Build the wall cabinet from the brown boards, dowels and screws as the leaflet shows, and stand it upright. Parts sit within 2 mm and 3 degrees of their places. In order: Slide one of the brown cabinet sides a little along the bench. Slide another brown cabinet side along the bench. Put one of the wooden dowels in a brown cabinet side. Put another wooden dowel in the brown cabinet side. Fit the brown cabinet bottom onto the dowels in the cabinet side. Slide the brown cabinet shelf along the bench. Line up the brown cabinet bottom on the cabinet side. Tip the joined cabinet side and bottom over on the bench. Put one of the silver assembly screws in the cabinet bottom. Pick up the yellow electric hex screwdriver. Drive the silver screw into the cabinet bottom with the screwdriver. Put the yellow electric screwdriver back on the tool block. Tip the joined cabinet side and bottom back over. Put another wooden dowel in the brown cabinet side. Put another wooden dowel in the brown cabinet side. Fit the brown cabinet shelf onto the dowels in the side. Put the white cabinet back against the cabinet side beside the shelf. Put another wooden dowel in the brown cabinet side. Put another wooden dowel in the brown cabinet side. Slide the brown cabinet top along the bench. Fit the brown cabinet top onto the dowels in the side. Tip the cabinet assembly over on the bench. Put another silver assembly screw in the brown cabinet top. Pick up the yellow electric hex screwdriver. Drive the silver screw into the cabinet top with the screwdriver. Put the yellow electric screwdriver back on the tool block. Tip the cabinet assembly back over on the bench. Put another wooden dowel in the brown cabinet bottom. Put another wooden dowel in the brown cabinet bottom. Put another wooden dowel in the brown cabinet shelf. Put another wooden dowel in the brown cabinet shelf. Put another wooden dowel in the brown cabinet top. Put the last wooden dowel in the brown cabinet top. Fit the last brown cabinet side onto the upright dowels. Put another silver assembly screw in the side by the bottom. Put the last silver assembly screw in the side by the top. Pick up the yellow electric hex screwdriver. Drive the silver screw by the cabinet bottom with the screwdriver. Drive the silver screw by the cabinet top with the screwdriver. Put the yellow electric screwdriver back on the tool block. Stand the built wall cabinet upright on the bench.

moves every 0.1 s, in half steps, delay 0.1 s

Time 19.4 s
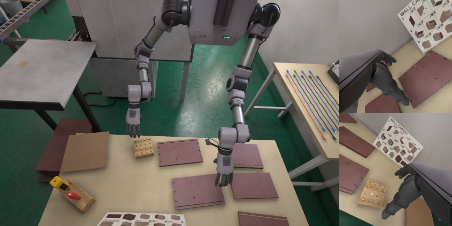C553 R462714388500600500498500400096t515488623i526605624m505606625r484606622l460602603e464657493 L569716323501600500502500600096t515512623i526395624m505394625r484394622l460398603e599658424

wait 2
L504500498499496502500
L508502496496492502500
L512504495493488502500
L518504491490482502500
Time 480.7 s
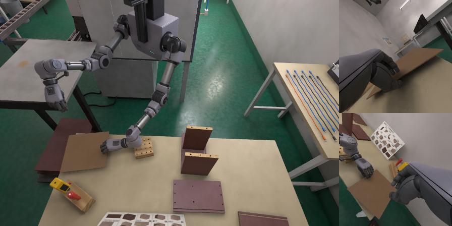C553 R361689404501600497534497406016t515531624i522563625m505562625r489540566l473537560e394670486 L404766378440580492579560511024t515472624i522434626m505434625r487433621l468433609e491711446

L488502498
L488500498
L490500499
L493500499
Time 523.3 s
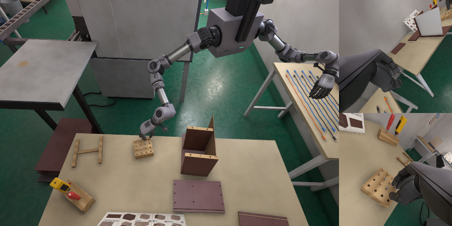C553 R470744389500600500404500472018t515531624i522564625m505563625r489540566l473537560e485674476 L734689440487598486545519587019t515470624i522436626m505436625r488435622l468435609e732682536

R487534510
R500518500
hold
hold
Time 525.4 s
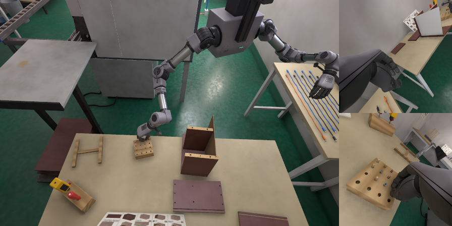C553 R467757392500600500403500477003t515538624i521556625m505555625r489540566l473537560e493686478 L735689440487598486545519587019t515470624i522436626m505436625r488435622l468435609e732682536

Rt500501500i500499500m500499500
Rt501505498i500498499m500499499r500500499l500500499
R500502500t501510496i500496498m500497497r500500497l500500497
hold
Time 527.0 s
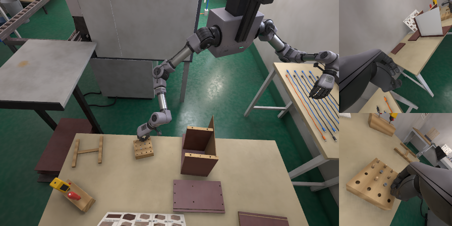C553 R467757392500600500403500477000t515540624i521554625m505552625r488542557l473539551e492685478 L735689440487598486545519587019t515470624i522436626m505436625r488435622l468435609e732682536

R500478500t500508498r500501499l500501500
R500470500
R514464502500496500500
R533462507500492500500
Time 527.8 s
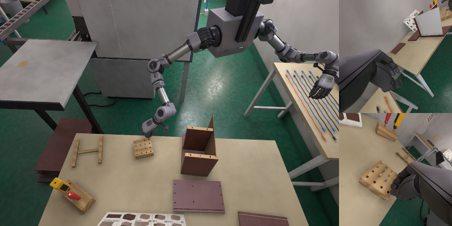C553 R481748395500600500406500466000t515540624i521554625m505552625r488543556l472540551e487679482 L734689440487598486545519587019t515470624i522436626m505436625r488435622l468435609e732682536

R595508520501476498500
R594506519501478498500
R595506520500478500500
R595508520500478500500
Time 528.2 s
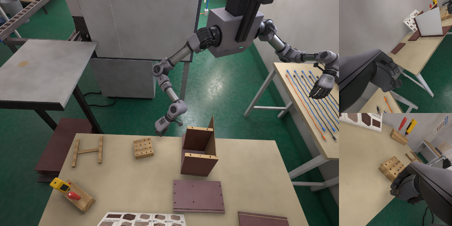C553 R502749399500600500413500451000t515540624i521554625m505552625r488543556l472540551e497693489 L734689440487598486545519587019t515470624i522436626m505436625r488435622l468435609e732682536

R594508522500478500500
R594508522500478500500
R595508520501478498500
R595508520500478497500
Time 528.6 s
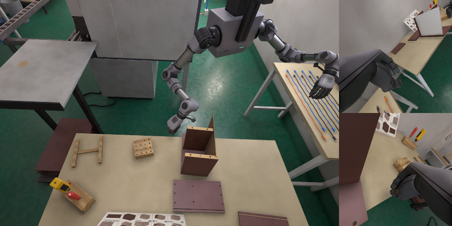C553 R522751403499600500422500437000t515540624i521554625m505552625r488543556l472540551e516708497 L734689440487598486545518587019t515470624i522436626m505436625r488435622l468435609e732682536

R587512518498480499500
R574518518500484500500
R548524511500490500500
R520526504
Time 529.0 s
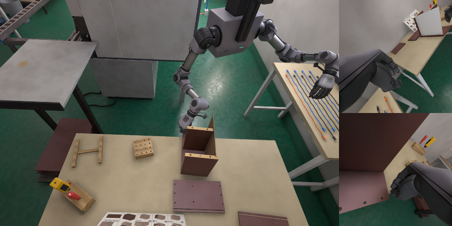C553 R540754407500600500431500427000t515540624i521554625m505552625r488543556l472540551e535715504 L735689440487598486545518587019t515470624i522436626m505436625r488435622l468435609e732682536

R500518500
R497508500
hold
hold
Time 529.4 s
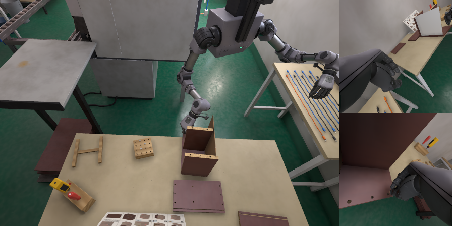C553 R541757407500600500432500427000t515540624i521554625m505552625r488543556l472540551e536716504 L734689440487598486545519587019t515470624i522436626m505436625r488435622l468435609e732682536

Rt501508497m500498499
hold
hold
R502508504497500500500
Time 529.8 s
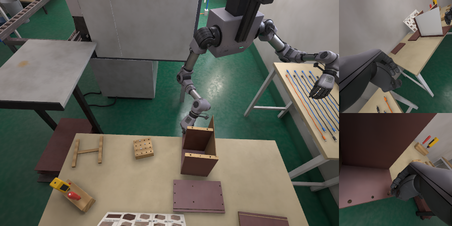C553 R541757407500600500432500427000t515540624i521554625m505552625r488543556l472540551e536716504 L735689440487598486545519587019t515470624i522436626m505436625r488435622l468435609e732682536

R505516507495500503500
R505518507495500503500
R503514503
R500510500
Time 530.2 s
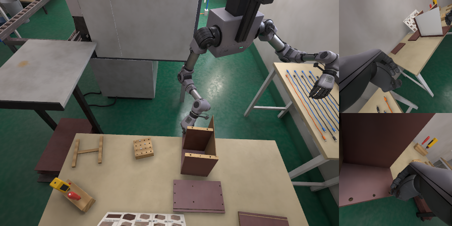C553 R542760408498600497432496427000t515540624i521554625m505552625r488543556l472540551e538716507 L735689440487598486545518587019t515470624i522436626m505436625r488435622l468435609e732682536

R498508499
hold
hold
hold
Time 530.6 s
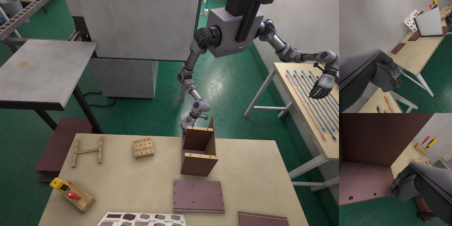C553 R542761408498600497432496427000t515540624i521554625m505552625r488543556l472540551e538716507 L735689440487598486545519587019t515470624i522436626m505436625r488435622l468435609e732682536

R500506500
R501510498t500506498i500496498m500499500
Rt500502499i500499499
R501502498t500499500i500501500m500501500
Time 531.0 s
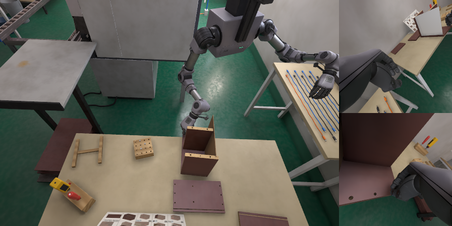C553 R542762408498600497432496427000t515539624i521553625m505552625r488543556l472540551e538716507 L735689440487598486545519587019t515470624i522436626m505436625r488435622l468435609e732682536

hold
R501500498i500501501m500502500
R501498498t500499500i500502500
R501494498t500497500i500503500m500504500
R500486500t500493500i501508500m500509500r500499503l500499502
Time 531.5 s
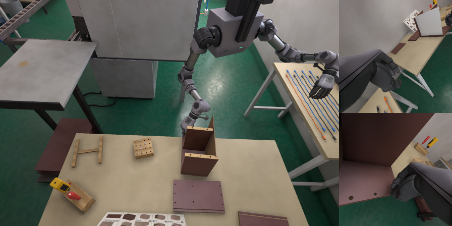C553 R542761408498600497432496427004t515537624i521556625m505555625r488543556l472540551e538716507 L735689440487598486545519587019t515470624i522436626m505436625r488435622l468435609e732682536

R498480499t500494500i501506500m500509500r500499505l500499504
R491482492503500500500t500497500m500505500r500499505l500499504
R483486486505500497500t500499500r500499505l500499505
R483496486505500497500r500499505l500499504
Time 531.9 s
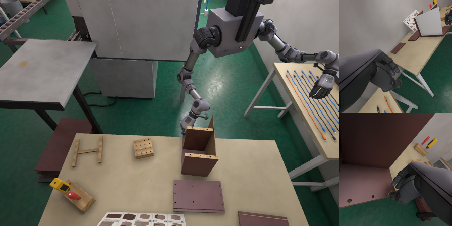C553 R540758407499600498432498427016t515532624i522562625m505563625r488541562l473538556e535715505 L735689440487598486545519587019t515470624i522436626m505436625r488435622l468435609e732682536

R486504491504500498500r500499504l500499503
R494510498
R499512502l500500501
R500518506
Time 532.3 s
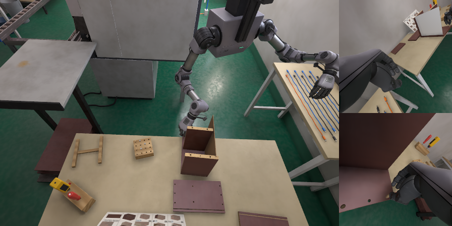C553 R538758405500600500432500427017t515531624i522562625m505563625r489540565l473538559e532715503 L735689440487598486545519587019t515470624i522436626m505436625r488435622l468435609e732682536

R501520508r500500501
R501522508
R498524509m500499501
R499526510t501499501
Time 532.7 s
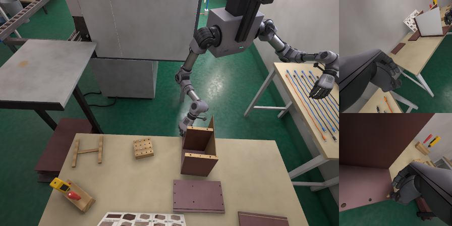C553 R539760406501600500432500427015t515532623i522562625m505563625r489540566l473538559e533715504 L735689440487598486545519587019t515470624i522436626m505436625r488435622l468435609e732682536

R498526512
Rt501498502
hold
hold
Rt500496502
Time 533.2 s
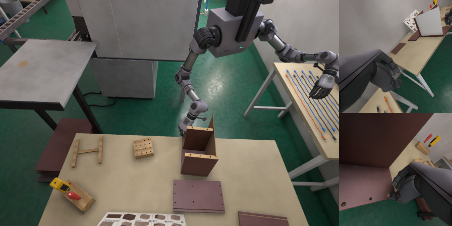C553 R539760406501600500432500427014t516533624i522562625m505562626r489540566l473538559e533715504 L734689439487598486545519587019t515470624i522436626m505436625r488435622l468435609e732682536

hold
Rt500495501
R498522509
R499516504t499495501
R499506502t499494502
R498488499
R495470496t499494501i500501500m500501499
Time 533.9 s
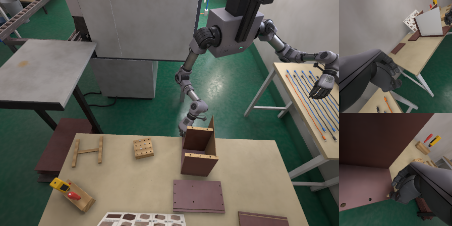C553 R538760406501600500432501427016t515531625i522562625m505562626r489540566l473538559e532715503 L735689440487598486545519587019t515470624i522436626m505436625r488435622l468435609e732682536

R481454495496506505500t500499500m500501500
R458454494495512509500t500502499m500501500
R433470496495516512500t500503499
R414490496497516510500
